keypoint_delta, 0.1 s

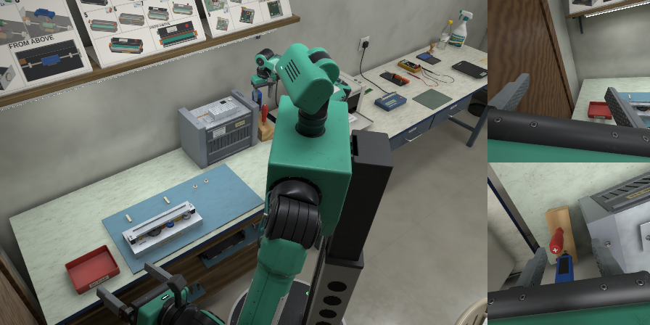R 115 1003 1628, 1 100 3, -91 2 -41, 65. L -226 712 434, -80 7 59, 57 38 73, 110. Base. Camera 1278, 1 66 75, 100 -2 0

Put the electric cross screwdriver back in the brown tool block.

done
